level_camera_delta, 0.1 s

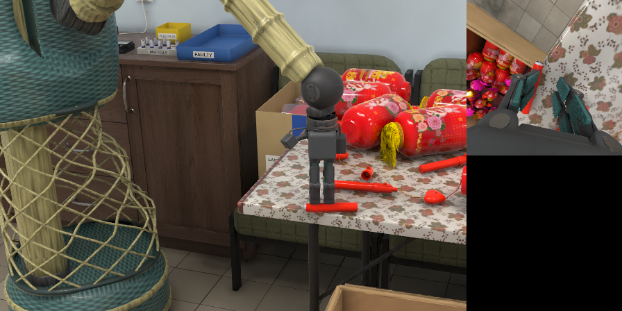R 152 666 1421, -2 100 -2, 8 2 100, 42. Camera 1450, -2 37 93, 100 5 0

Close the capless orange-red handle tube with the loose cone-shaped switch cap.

R503520499504499500497
